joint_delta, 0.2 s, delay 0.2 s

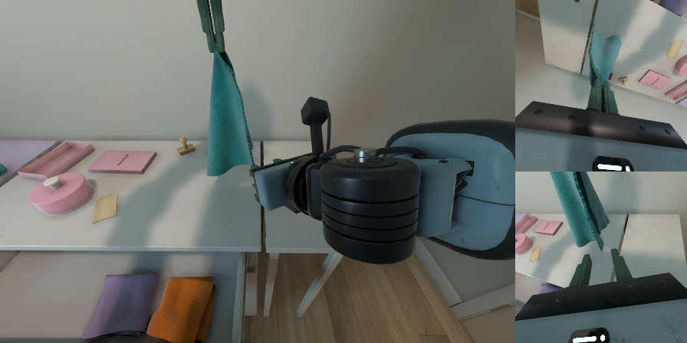R joints 128 30 -85 136 40 -84 85, 486 -18 1014, 80 35 -50, 40 -92 0, 36. L joints 159 8 -94 55 -70 102 54, 586 66 1195, 24 0 -97, -10 99 -2, 3. Torso joints 336. Base. Head 0 42. Camera 221 0 1243, 74 0 -67, 0 -100 0

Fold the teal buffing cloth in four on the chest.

L500500500500500500501497 B500500500
